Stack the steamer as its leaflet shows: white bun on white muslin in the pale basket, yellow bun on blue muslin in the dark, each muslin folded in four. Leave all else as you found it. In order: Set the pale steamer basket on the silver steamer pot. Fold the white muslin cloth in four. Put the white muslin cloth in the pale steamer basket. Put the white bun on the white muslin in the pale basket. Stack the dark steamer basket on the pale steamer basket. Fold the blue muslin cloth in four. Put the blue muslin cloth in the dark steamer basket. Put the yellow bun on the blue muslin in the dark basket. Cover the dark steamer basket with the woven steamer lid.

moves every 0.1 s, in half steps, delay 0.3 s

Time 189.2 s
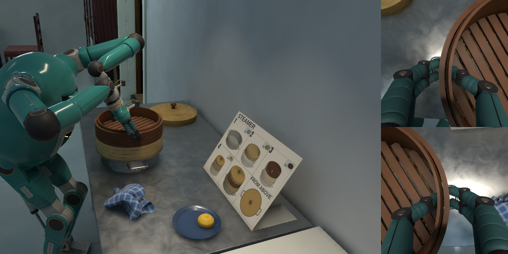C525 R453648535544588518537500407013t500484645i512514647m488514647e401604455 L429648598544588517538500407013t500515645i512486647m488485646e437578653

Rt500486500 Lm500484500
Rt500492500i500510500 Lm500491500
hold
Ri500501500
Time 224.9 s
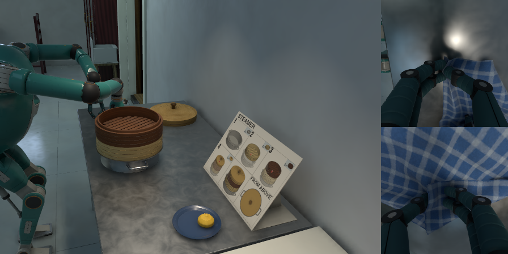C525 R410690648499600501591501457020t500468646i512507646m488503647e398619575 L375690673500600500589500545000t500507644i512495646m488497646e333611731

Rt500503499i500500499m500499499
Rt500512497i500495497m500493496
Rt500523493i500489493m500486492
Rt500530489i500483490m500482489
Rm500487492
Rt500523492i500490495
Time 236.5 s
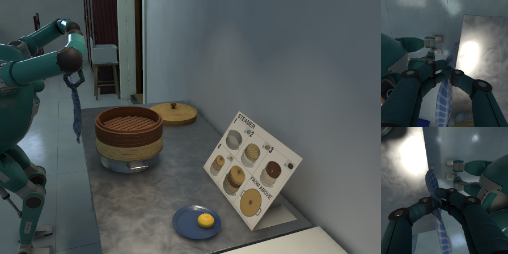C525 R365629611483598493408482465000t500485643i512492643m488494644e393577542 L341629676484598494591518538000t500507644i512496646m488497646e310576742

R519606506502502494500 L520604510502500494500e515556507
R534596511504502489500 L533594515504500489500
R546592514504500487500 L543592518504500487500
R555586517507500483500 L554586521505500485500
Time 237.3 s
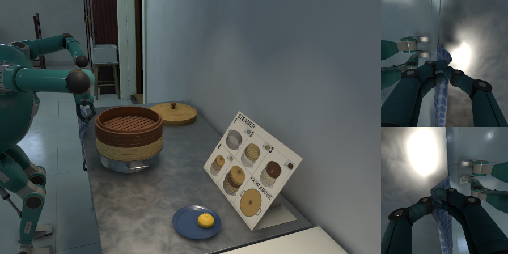C525 R377672615494600498407494465000t500485643i512492643m488494644e398599544 L355673681494600498592506538000t500506644i512496646m488497646e317598743

R600512534506502481500e504502520 L599510540506498481500
R602504536508502482500e504502522 L600504542507500483500
R602502534507500483500 L601504540507500483500
R604502535505500483500 L601504538508500482500
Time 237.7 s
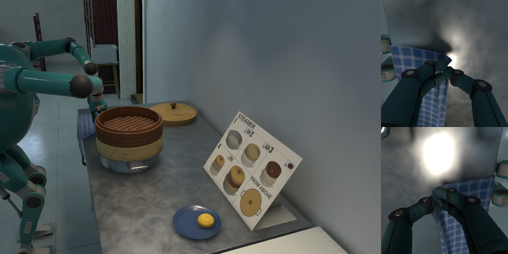C525 R394681621506600502407506464000t500485643i512493643m488494644e399604548 L372681687506600502592494538000t500506644i512496646m488497646e321603741

R602502536506502481500 L601504540508500482500
R600502536506502481500 L600504542505498483500
R599504533505500483500 L599504540505498483500
R593506531505500485500 L591506537507500485500
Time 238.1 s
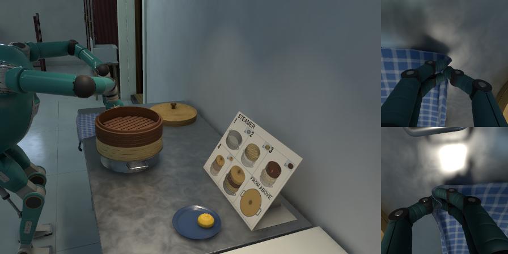C525 R419682631519598508409521465000t500485643i512493643m488494644e399606554 L396683697520598507590479537000t500506644i512496646m488497646e327606737

R586508527504502487500 L582508534506500487500e531512468
R574512523505502491500 L572512531504498489500e529512467
R563514520504502493500 L561514526503498490500
R550514516502502494500 L548516521
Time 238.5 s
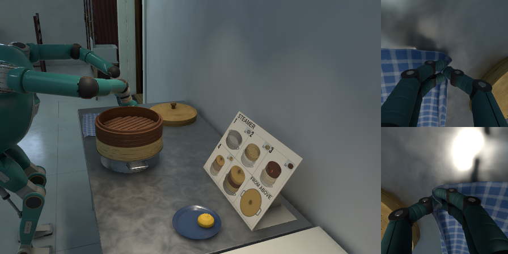C525 R439684639530595511412532466000t500485643i512493643m488495644e400610562 L417685704529595511588469536000t500506644i512496646m488497646e334610731

R539512510 L536510518501500496500
R523504505501500496500 L521504513
hold
hold
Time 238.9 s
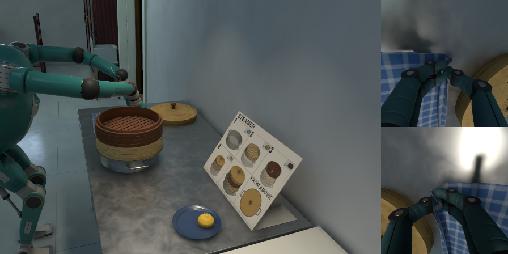C525 R452688643534593513413536467000t500485643i512493643m488495644e399614570 L429688709534593513586464536000t500506644i512496646m488497646e340614723

hold
Rt500518491m500486491 Lt500478487i500521489
Rt500511495i500499497m500497496 Lt500488492i500511493m500509494
Rt500497501i500520503m500518502 Lt500508500i500491499m500489500
Rt500486503i500529504m500529503 Lt500522502i500477500m500479501
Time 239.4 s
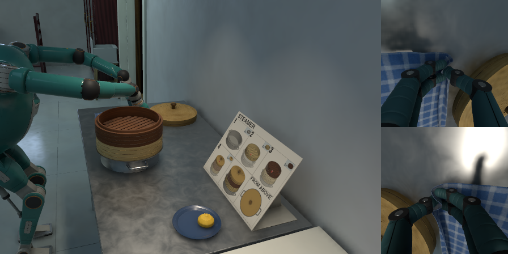C525 R453689644535593514414538466000t500485643i512493643m488495644e399615572 L431689710535593513586463535000t500506644i512496646m488497646e341615722

Rt500483503i500527503m500527502 Lt500525503i500476501m500476501
Rt500487502i500523501m500522501 Lt500518502m500481501
Rt500495501i500513500m500512500 Lt500507500i500487501m500486500
Ri500507500m500506500 Li500489501m500489501
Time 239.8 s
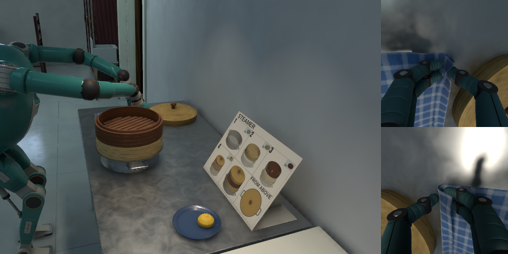C525 R453689644535593513413538467018t500478644i512513646m488514646e399615572 L431689710535593513586463536017t500519645i512485646m488485646e341615722

Ri500502500 Li500489501m500490501
Li500490501
Li500490501m500492501
Li500491502m500493502
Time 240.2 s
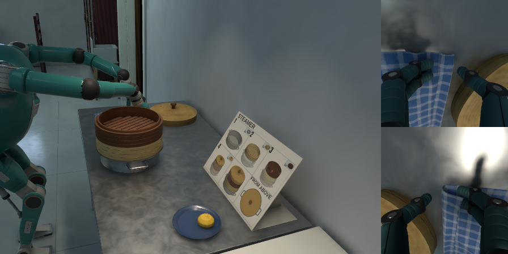C525 R453688644535593513413538467042t500470646i512529646m488529646e399615572 L431688710535593513586463536040t500530645i512474645m488473645e341614722

Lm500493502
hold
hold
R502500501 Li500493502m500494502
hold
Li500493503
R502500501 Lm500494502
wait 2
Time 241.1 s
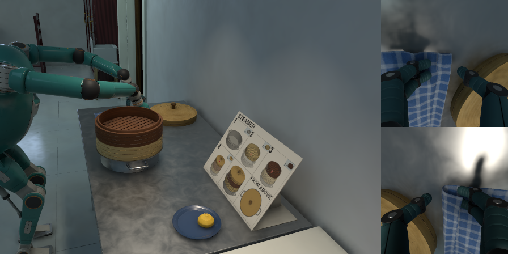C525 R454688644535593513413538467042t500470646i512529646m488529646e399615572 L431687710535593513586463536043t500530645i512470646m488470646e341614722

R502484501t500498500i500502500m500502500 L500494500t500502500i500491501m500492501
R499464502 L497474501i500490501
R488444505499500502500 L488450505500500500500i500492501
R470434509498502506500 L472438508499500504500i500502499m500503499
R441440521497502510500e501456503 L444450518497500510500i500506499m500505499
R415452530496502513500 L418468529496502513500i500507499m500505499
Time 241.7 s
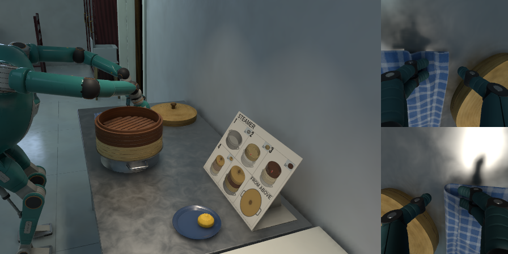C525 R454684644535593513413538467045t500469646i512530646m488530646e399613571 L430685710534593513586463536050t500531645i512464648m488464648e340613723

R403458534495502515500 L403476534495504515500
R401458534495502517500 L401478534495504517500
R401460534495502517500 L402478530495504517500m500501500
R404458533495502515500 L404478531493504517500
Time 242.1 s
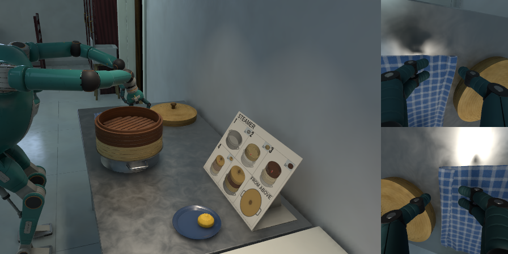C525 R441672648529595511411531467046t500468646i512531646m488531646e400604571 L419674714529595511588469536048t500532645i512467647m488467647e332605732

R404458533495502515500 L404478533493502517500
R401458534495502517500 L401476534495502517500
R401460534495502517500 L404476533495504517500e428470528
R406460533495502515500 L408478532495504517500e430468522
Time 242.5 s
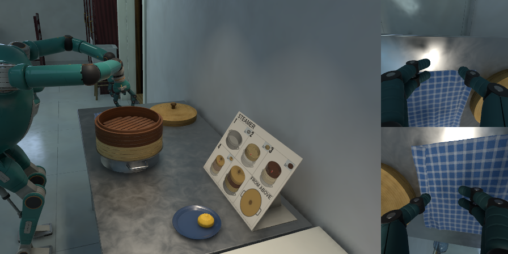C525 R419662654519598507407520468046t500468646i512531646m488531646e399598576 L397669721519598507592480534046t500532645i512469647m488468647e317599743

R418466529494500513500 L418482527495502515500
R432470523496500513500 L432484523496502511500
R451480516497502510500 L450490518497502510500
R467486511498502506500 L467492511
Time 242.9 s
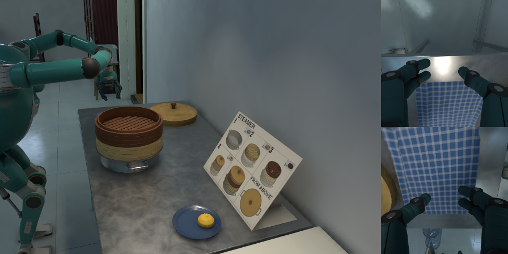C525 R397653661507600503405508469046t500468646i512531646m488531646e397594585 L375664728507600503594493532046t500532645i512469647m488469647e301593750

R483494507499500504500 L484496505499500504500
R495498503
hold
hold
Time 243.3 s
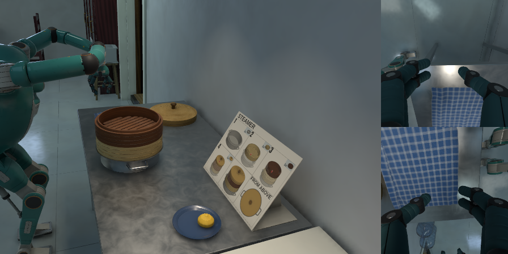C525 R385648665501600500405501469046t500468646i512531646m488531646e394592591 L363661732501600501595499531046t500532645i512469647m488469647e292591751

hold
B502497500
B506491500
B509485500
